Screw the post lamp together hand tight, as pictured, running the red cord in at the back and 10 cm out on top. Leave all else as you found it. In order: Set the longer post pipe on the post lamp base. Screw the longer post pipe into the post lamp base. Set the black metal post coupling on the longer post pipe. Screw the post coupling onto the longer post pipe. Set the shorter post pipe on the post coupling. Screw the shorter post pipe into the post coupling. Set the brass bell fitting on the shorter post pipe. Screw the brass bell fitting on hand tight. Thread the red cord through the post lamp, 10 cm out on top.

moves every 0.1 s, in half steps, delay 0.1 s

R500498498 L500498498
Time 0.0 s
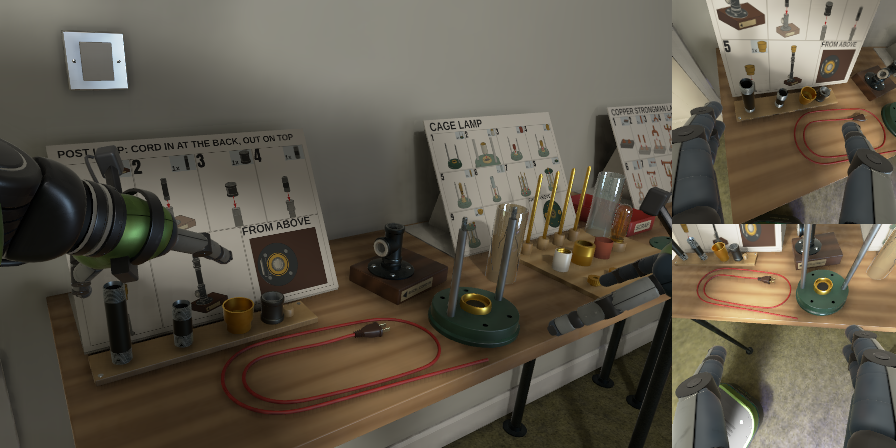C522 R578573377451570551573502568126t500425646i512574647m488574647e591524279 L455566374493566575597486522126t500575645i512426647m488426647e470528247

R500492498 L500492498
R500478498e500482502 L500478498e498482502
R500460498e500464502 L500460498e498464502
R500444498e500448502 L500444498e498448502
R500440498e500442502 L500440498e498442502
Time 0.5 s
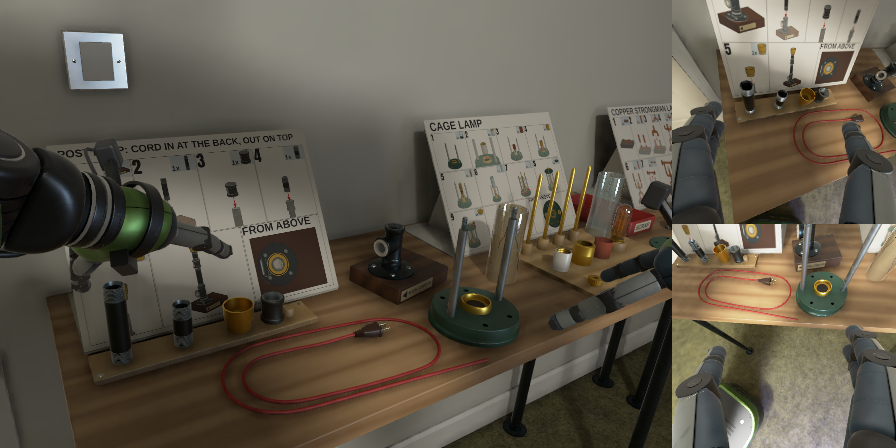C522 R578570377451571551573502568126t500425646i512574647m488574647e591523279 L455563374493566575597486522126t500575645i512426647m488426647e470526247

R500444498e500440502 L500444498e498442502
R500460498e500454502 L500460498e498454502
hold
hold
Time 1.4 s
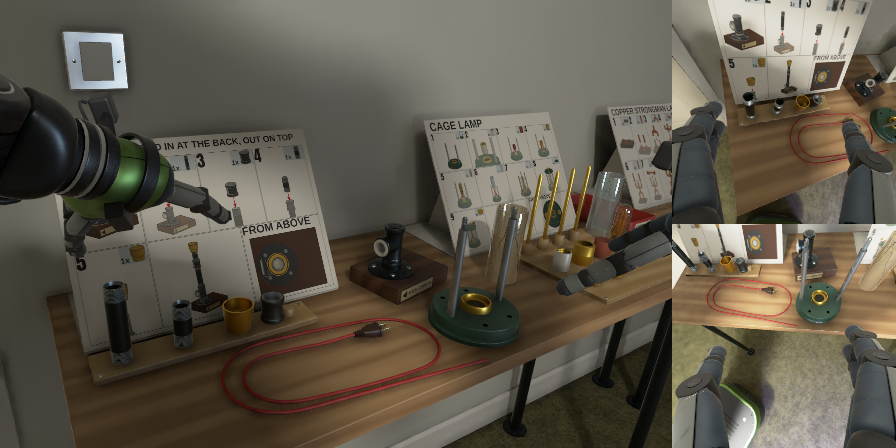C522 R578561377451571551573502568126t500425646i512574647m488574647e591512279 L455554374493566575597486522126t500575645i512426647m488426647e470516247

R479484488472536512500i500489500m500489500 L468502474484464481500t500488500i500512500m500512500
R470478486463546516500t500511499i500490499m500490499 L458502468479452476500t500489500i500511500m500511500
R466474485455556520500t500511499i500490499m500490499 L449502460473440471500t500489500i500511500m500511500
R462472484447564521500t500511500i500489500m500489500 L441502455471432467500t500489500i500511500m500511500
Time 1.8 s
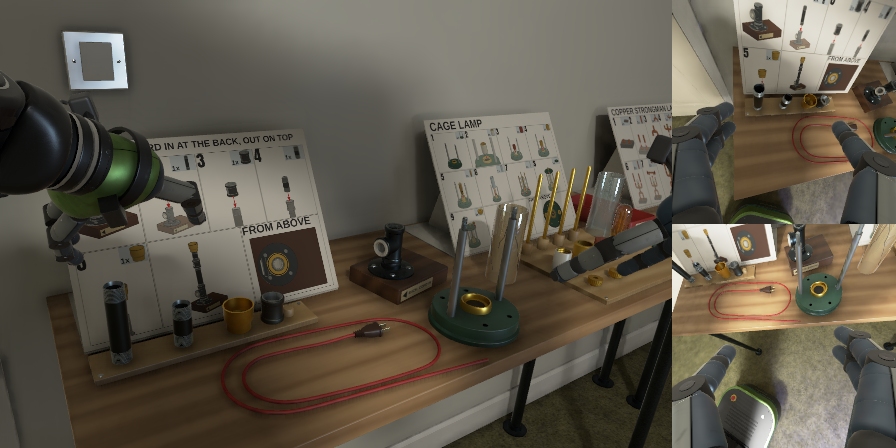C522 R575559376455574549582514555106t500438646i512561647m488561647e589513276 L451555371487572568591481538105t500562646i512439647m488439647e471516245

R459470482446568524500t500512500i500488500m500488500 L435502454468426464500t500489500i500511500m500511500
R457470482444570524500t500513500i500487500m500487500 L433502455467424462500t500489500i500511500m500511500
R459468482444572526500t500512500i500488500m500488500 L433504455467424462500t500489500i500511500m500511500
R459470482442572527500t500504500i500497500m500497500 L433502453467424462500t500489500i500510500m500510500
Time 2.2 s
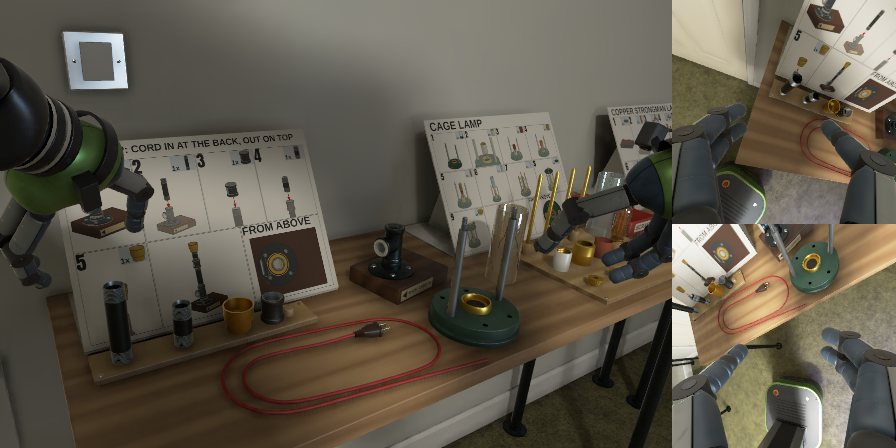C522 R570555374462583541593534517077t500452645i512547647m488547647e586515270 L441556364480585548566475571079t500549646i512453647m488453647e471516244

R459470482442572527500t500515498i500488499m500488499 L433504453465424462500t500492499
R459470482442570527500t500504500i500497500m500497500 L433504453465424462500t500498500i500502500m500502500
R459470482444570524500t500515498i500488499m500488499 L435504452466426464500t500493499i500506499m500506499
R461470482444570524500t500496501i500502501m500502501 L435504454468428466500t500499500i500502500m500502500
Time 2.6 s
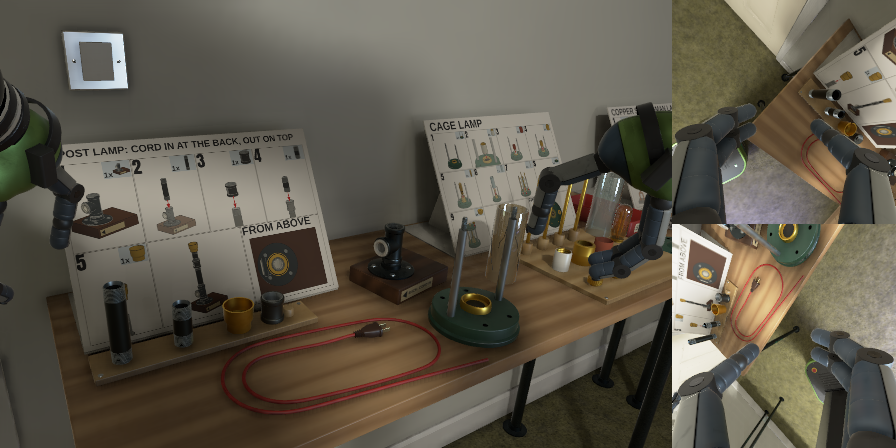C522 R564551371464589528585544469054t500465645i512536646m488536646e584516265 L431557357484596524527481594059t500538645i512462647m488461647e469516248

R462470484446570524500 L445504461471438471500i500501500m500501500
R464470485448568523500t500492501 L455502469477448476500t500503500
R468474486454560522500i500502500m500502500 L469500478485464485500t500502500
R473480489463548518500 L483500485490478490500
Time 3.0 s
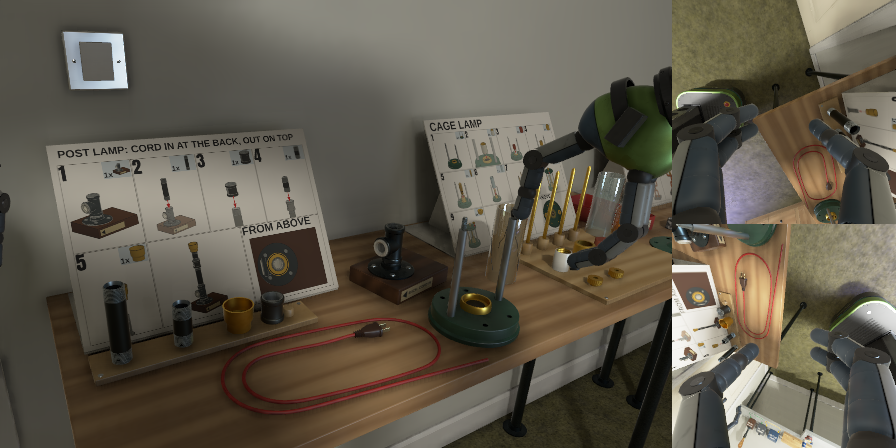C522 R558547369461591514560537429058t500462646i512537647m488537647e583516263 L422558350496600505491495599056t500537645i512464647m488464647e465515254

R482486492474534512500 L492498491
R491492494483520508500
R497494495
hold
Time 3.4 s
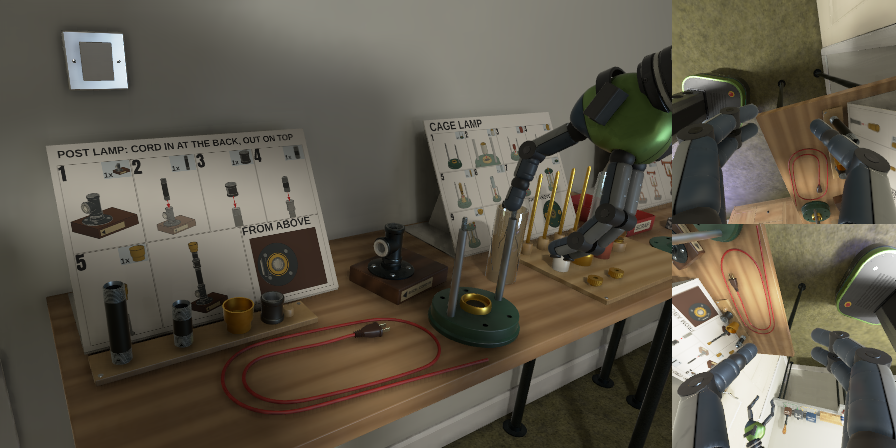C522 R554545367456590508540527412059t500461645i512538647m488538647e582516263 L419558348500600500481500598057t500538645i512464647m488464647e464515255

hold
hold
R500500498
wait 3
R502498498 L501498496
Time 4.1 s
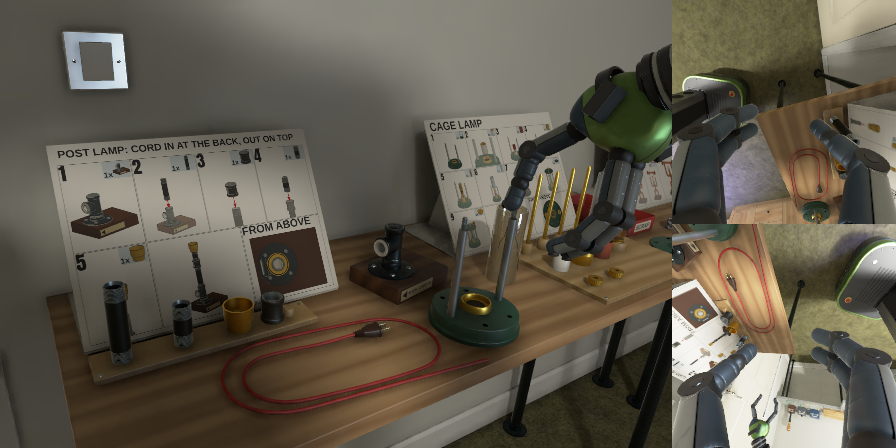C522 R554544367456589507538526411059t500461645i512538647m488538647e582516263 L419558348500600500481500598057t500538645i512464647m488464647e464515256

R501498496
hold
R501498496
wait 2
B501498501
B506494504
B513488509
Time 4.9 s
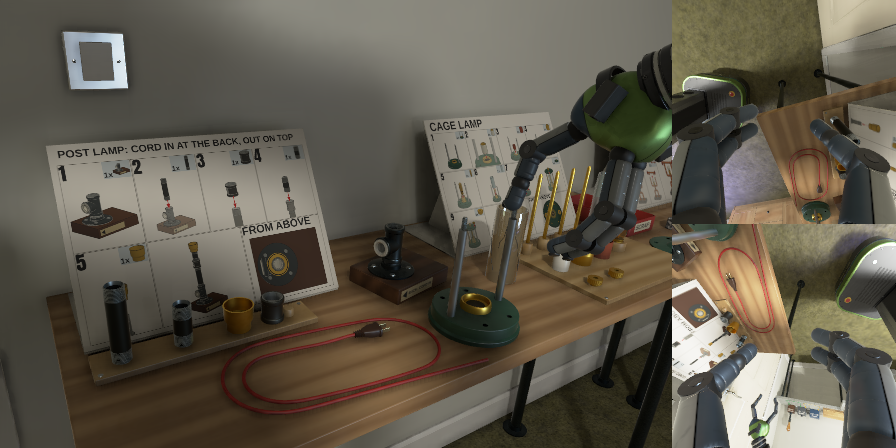C522 R554544367456589507538526411059t500461645i512538647m488538647e583516263 L419558348500600500481500598057t500538645i512464647m488464647e464515255

B520481514
B526474518
B532468522
B537463526
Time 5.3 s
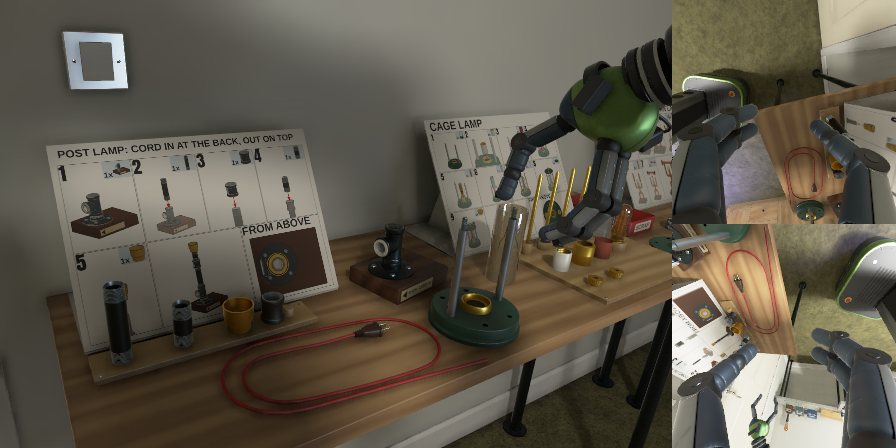C522 R554544376456589506542526413059t500461645i512538647m488538647e588516274 L421558352500600500477500597057t500538645i512464647m488464647e469515262

B541459529
B545456531
B548453533
B550452534
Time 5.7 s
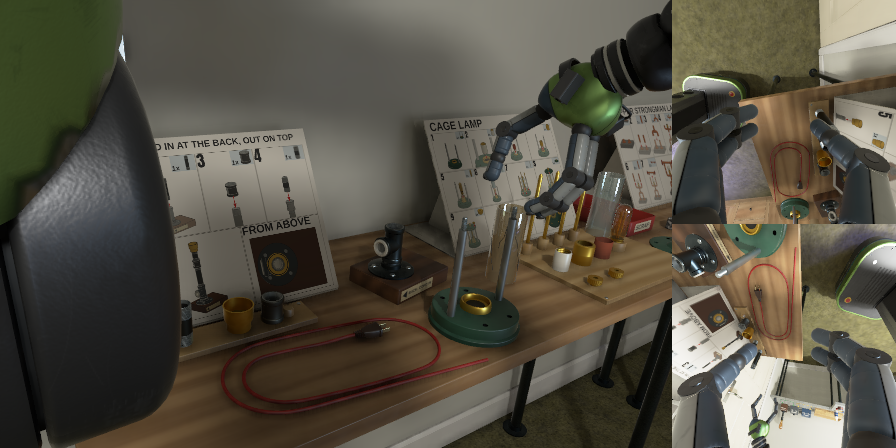C522 R557544397455589502549526417059t500461645i512538647m488538647e598516298 L426558362500600500469500595057t500538645i512464647m488464647e481515276

B550451535
B550451535
B549452535
B548454533
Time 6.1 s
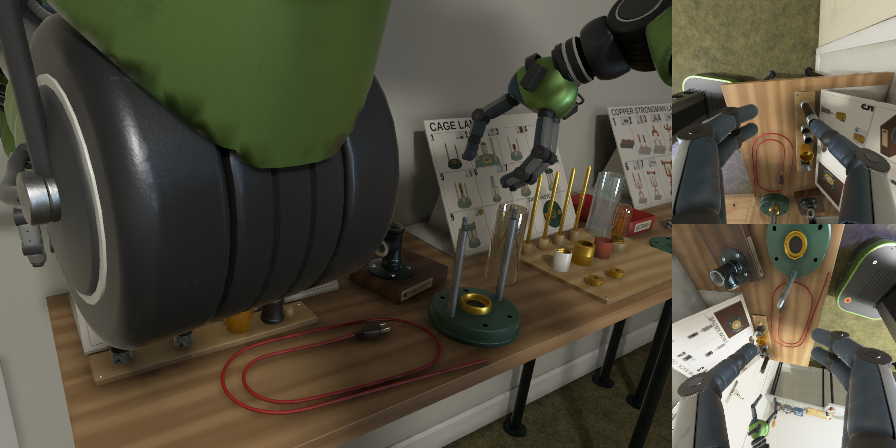C522 R556544424455589497557526422059t500461645i512538647m488538647e608516328 L430558375500600500460500591057t500538645i512464647m488464647e493515295

B544457531
B540460528
B535465525
B531470521
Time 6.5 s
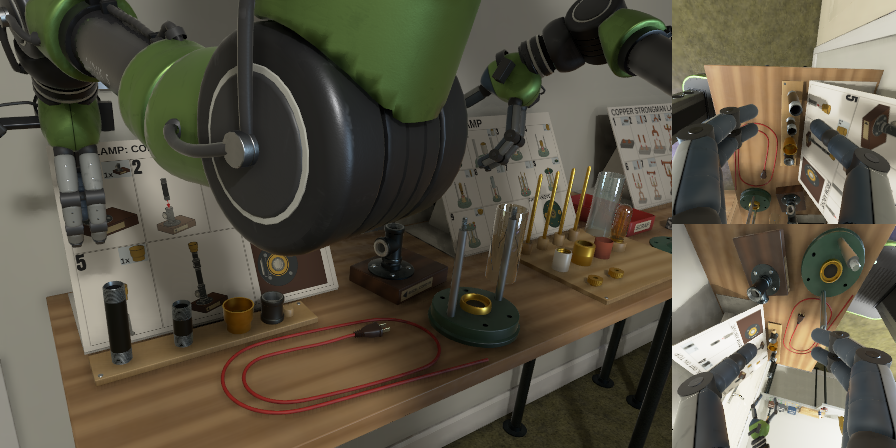C522 R554544447456589493564526428059t500461645i512538647m488538647e613516357 L432558387500600500451500587057t500538645i512464647m488464647e503515312

B524476517
B518482513
B511489508
hold
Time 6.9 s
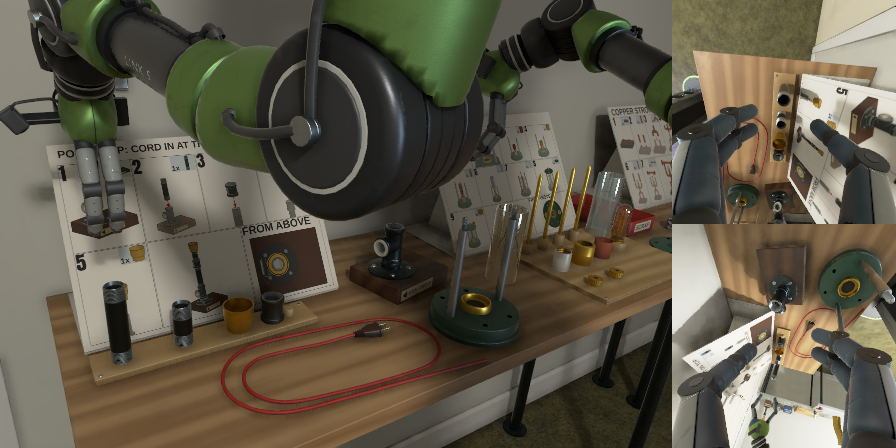C522 R551545461456589490568526431059t500461645i512538647m488538647e616516373 L433558394500600500447500585057t500538645i512464647m488464647e508515323

L499498494
hold
hold
hold
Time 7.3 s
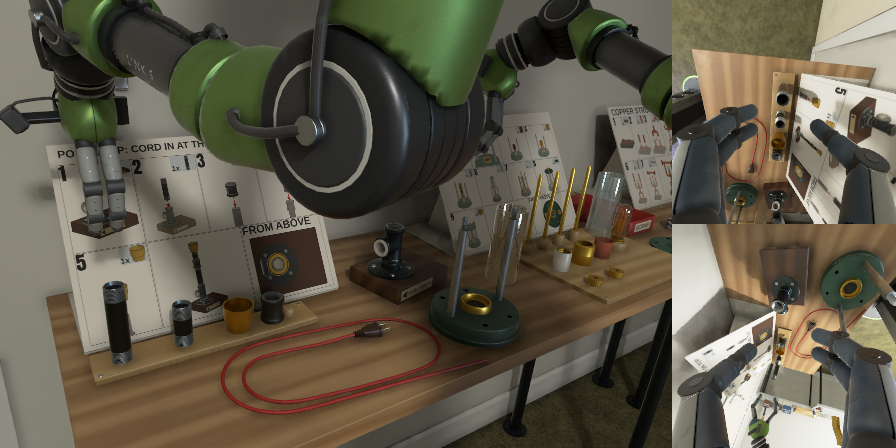C522 R551544461456589490568526432059t500461645i512538647m488538647e616516374 L433558394500600500446500584057t500538645i512464647m488464647e508515324

hold
hold
hold
hold
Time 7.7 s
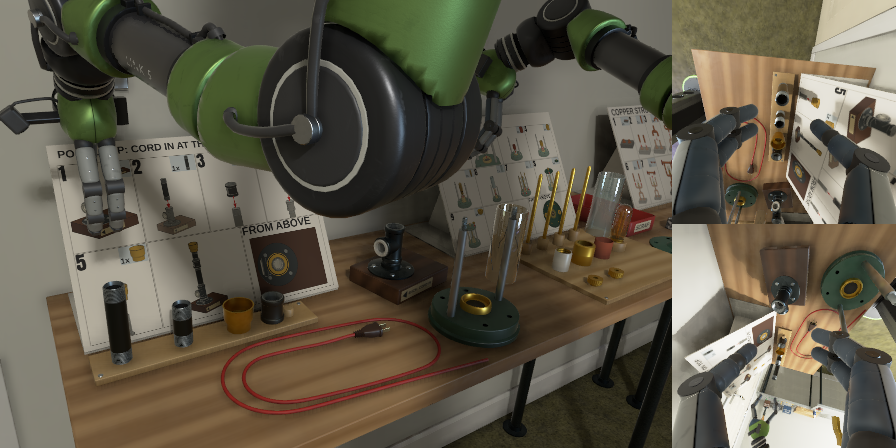C522 R551544462456589490568526432059t500461645i512538647m488538647e616516375 L433558394500600500446500584057t500538645i512464647m488464647e508515324

hold
R495514507 L505510497
R490534519 L508522500
R483558534 L511524502
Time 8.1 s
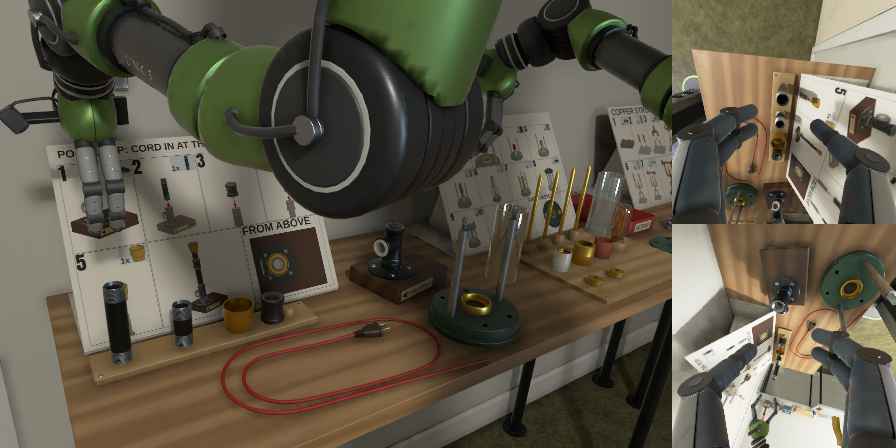C522 R551544461456589490568526432059t500461645i512538647m488538647e616516375 L433558394500600500446500584057t500538645i512464647m488464647e508515324

R479574543 L508518500
R477582548
R477582546502502500500
R482570539
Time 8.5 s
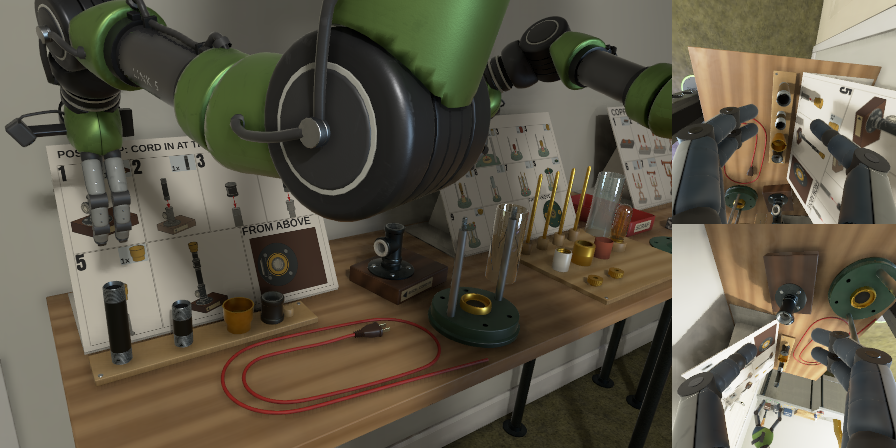C522 R547555467456589490569526432059t500461645i512538647m488538647e614515380 L434561394500600500446500584057t500538645i512464647m488464647e509515324

R486554530
R492536518
R494520511
hold
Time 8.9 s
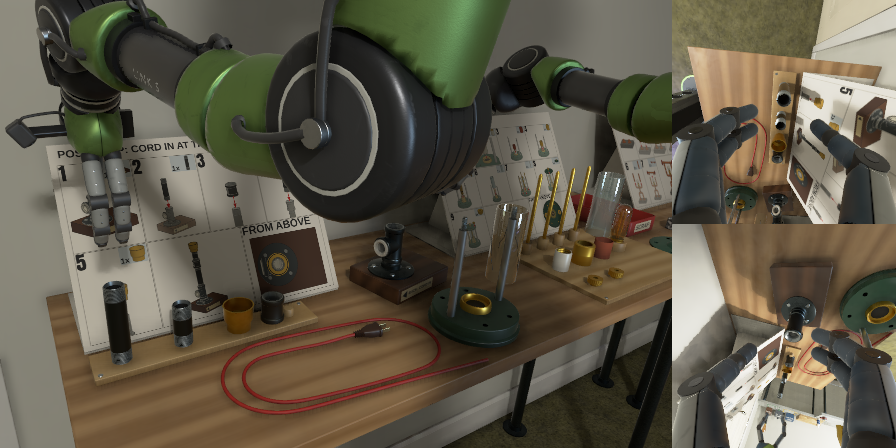C522 R544565473457590491568526432059t500461645i512538647m488538647e612514385 L434562394500600500446500584057t500538645i512464647m488464647e509515323

R500504500
hold
hold
R502520498 L502518500t500496500i500504500m500504500
R500542498 L502542500500502500500t500495500i500505500m500505500
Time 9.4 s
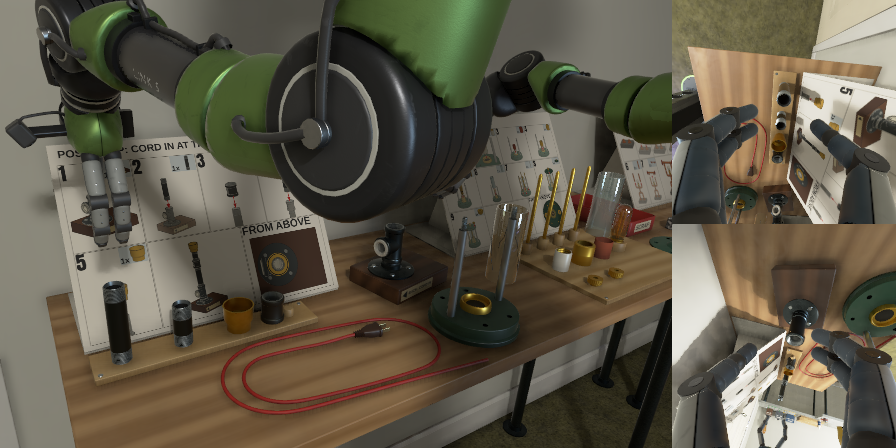C522 R544566474456590491568526431059t500461645i512538647m488538647e611514386 L434562394500600500446500584057t500538645i512464647m488464647e509515323

R498570498 L502572500t500495500i500505500m500505500
R496588499 L502594500
R496598501 L502604500t500490498i500508498m500508498
R496598499 L502604500t500496499i500503499m500503499
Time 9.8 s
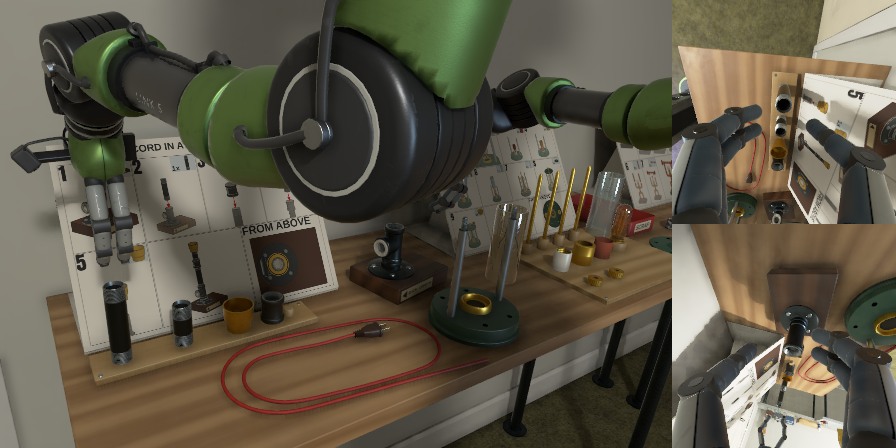C522 R543575474456590491568526431059t500461645i512538647m488538647e611514387 L434571394500600500447500585047t500533645i512468647m488468647e509515323

R498586498 L502588498t500501500i500499500m500499500
R500566498 L502568498
R500542498 L502544498t500503501
R502524498 L502526498
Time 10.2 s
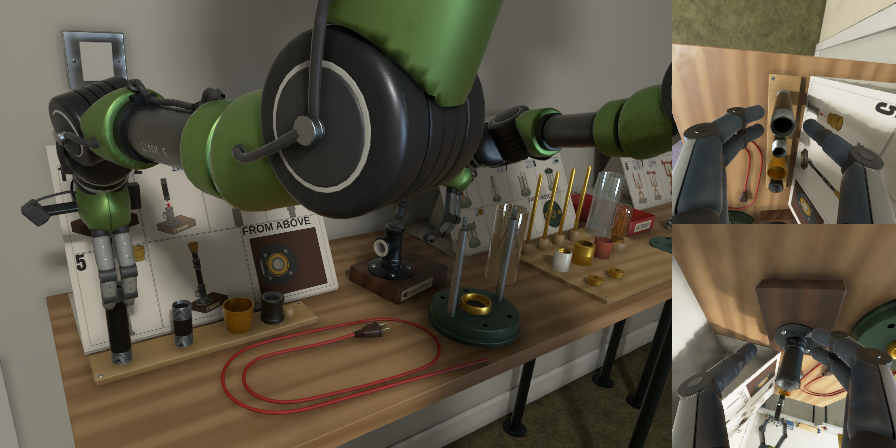C522 R543589474456590491568526431059t500461645i512538647m488538647e609512392 L434585395500600500447500585043t500531645i512470646m488470646e508515324

L502512498
R502504498
hold
hold
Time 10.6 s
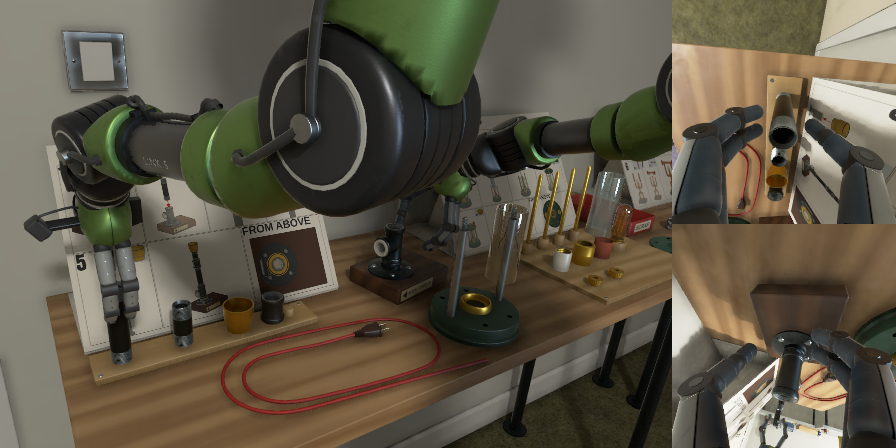C522 R543592474456590491568526431059t500461645i512538647m488538647e608512393 L434589395500600500447500585045t500532645i512469646m488469646e508515325

hold
R502508498 L502510500t500496500i500504500m500504500
R502516498 L500518500t500488500i500511500m500511500
R502524498 L500518500t500488500i500511500m500511500
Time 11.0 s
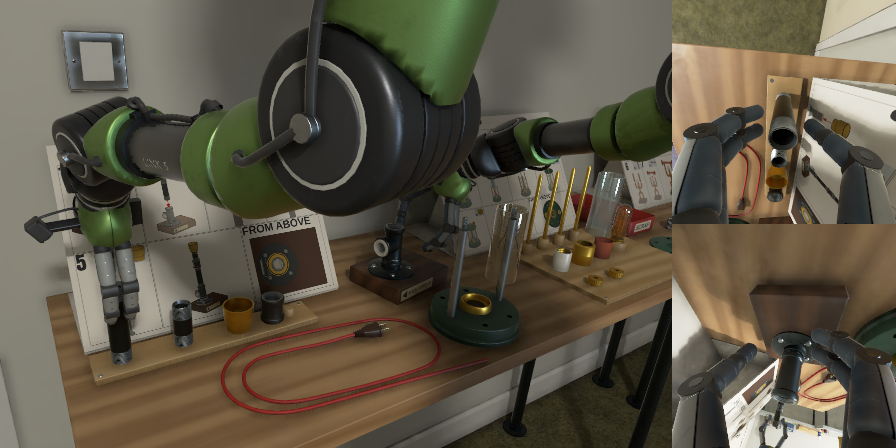C522 R543593474457590491568526431059t500461645i512538647m488538647e608512393 L434590395500600500447500585041t500530645i512471646m488471646e508515325

R502526498500502500500 Lt500495500i500504500m500504500
R503528497 Lt500492497i500506498m500506498
R503526497 Lt500497500i500503500m500503500
R503526495500500500500 Lt500493498i500505499m500505499
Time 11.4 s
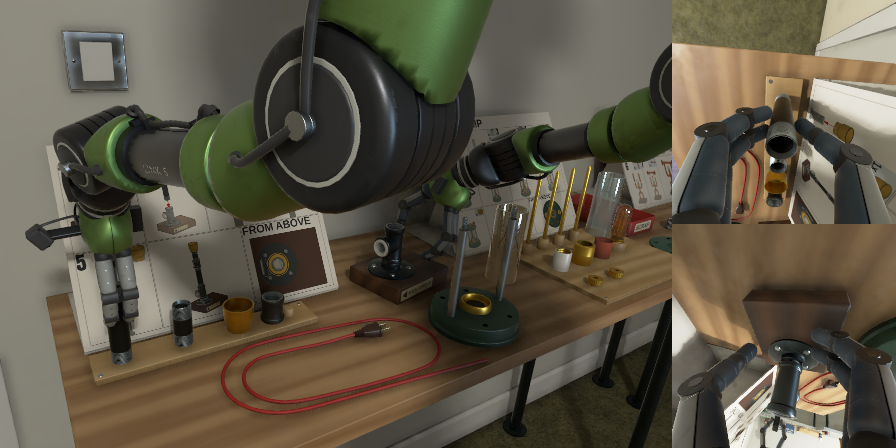C522 R543597474457590491568526431059t500461645i512538647m488538647e607511395 L434592395500600500447500585021t500519644i512480646m488480646e507514325

R503522493 Lt500483493i500513496m500513496
R503516493 Lt500473485i500521491m500521491
Lt500477488i500519492m500518492
R501512496i500502501 Lt500480491i500520492m500518493
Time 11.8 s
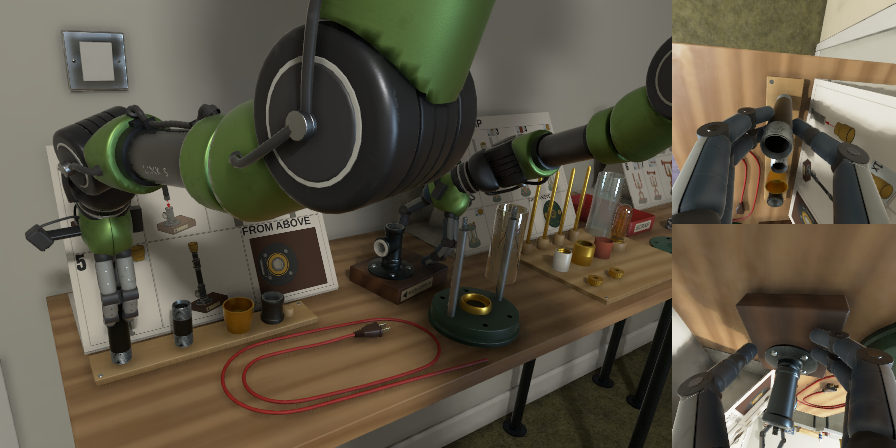C522 R543599473457590491568525431058t500461645i512536645m488538647e607510397 L434592394500600500447500585015t500515643i512481646m488483645e507514325

Ri500504502 Lt500482492
Li500519493m500517494
Ri500505503 Lt500487495i500515495m500512496
Ri500506503 Lt500489497i500513496m500510497
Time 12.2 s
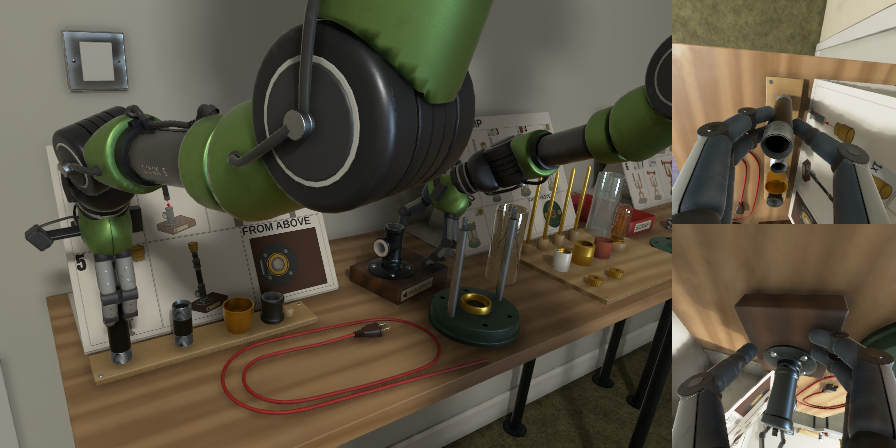C522 R543600473458590491568525431058t500461645i512535645m488538647e606510397 L434592395500600500447500585015t500515643i512481646m488483645e507514326

L502494500i500512496
Ri500507503 L502476500t500489496m500509497
L502450500t500489496i500510497
Ri500508504 L500418502t500490497i500509497m500507498
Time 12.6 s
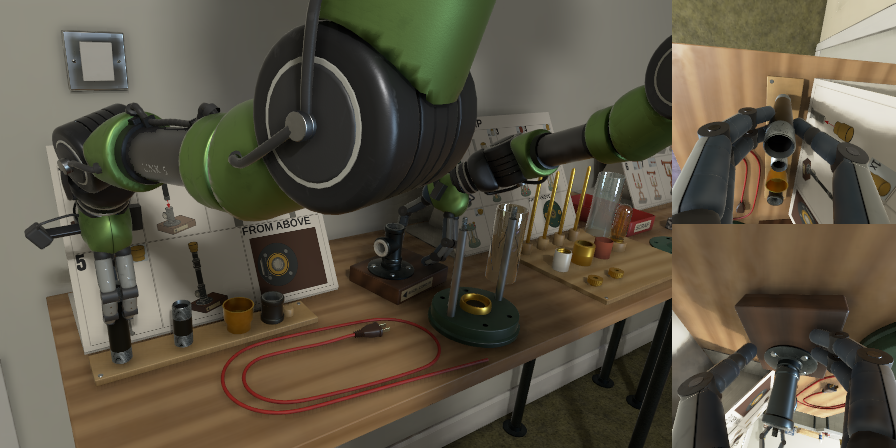C522 R543600473458590491568524431058t500461645i512536645m488538647e606510397 L434590394500600500447500585016t500516644i512482646m488483646e507514325

L507394503t500491497m500506498
L529392520500506500500t500490496m500507497
Ri500509503 L559404539500514500500i500510496m500508497
L589428561500522500500t500489495i500511496m500509497
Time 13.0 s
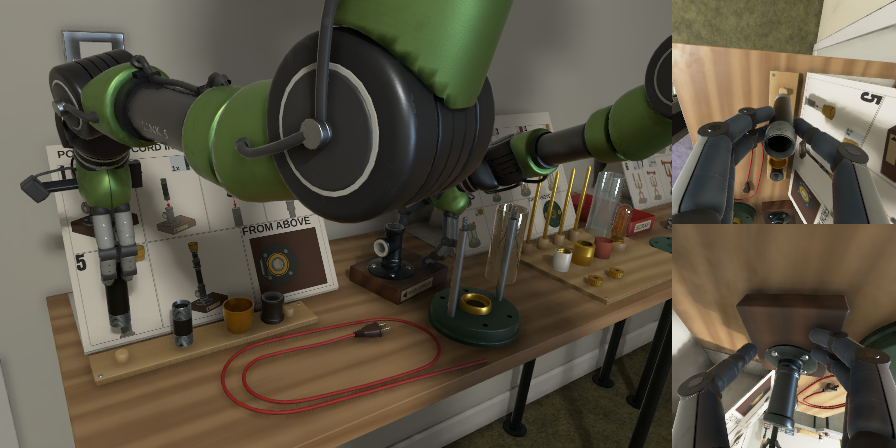C522 R543599473458590491568524430059t500461645i512536647m488538647e606510397 L436575396500600501448499585017t500516644i512482646m488483646e509515324

L608450575500528500500t500489496m500508497
Ri500510502 L622466583500532500500
L626474586500534500500t500489496m500509497
Ri500510502 L626476586500534498500
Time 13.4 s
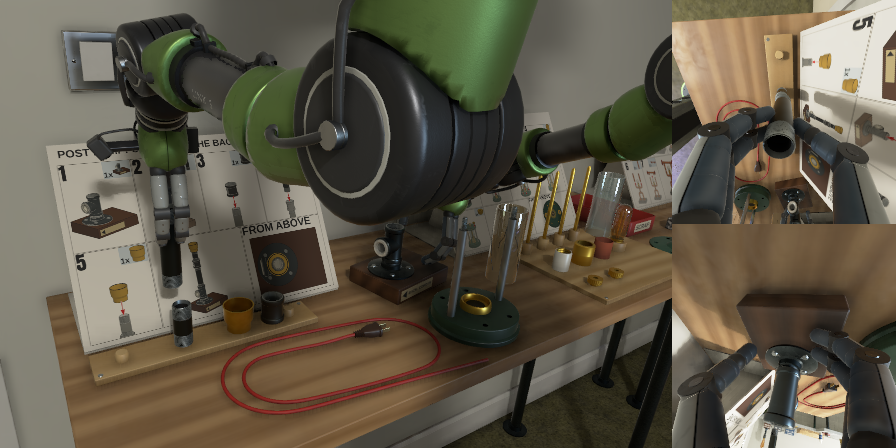C522 R543599473458590490568524430059t500461645i512537647m488538647e606510397 L452567407499600500461499592017t500516644i512482646m488483646e513515324

Ri500510502 L627476588500532498500
Ri500511502 L627478588500532498500
L629478587500532500500
L629478587500532500500
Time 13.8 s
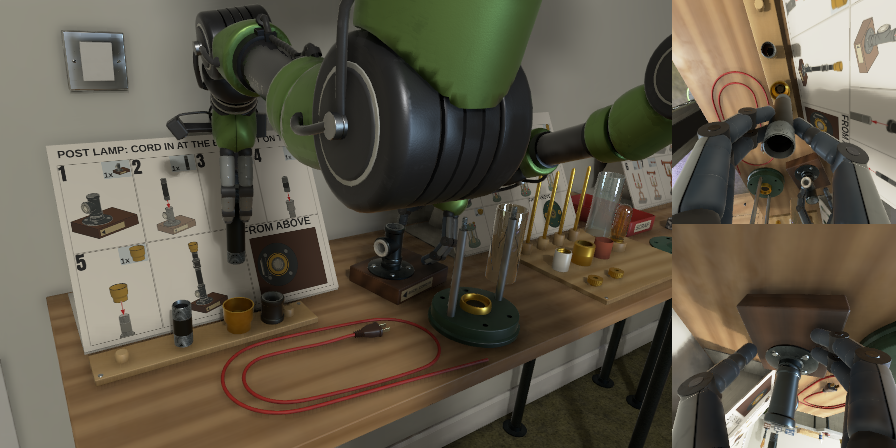C522 R543599474458590491568524430059t500461645i512537647m488538647e606510397 L471564421500600500478500598017t500516644i512482646m488483646e514515327

L629476587500534500500
Ri500511502 L629476587502534498500
L629476587502534498500
Ri500512502 L627478588502532498500
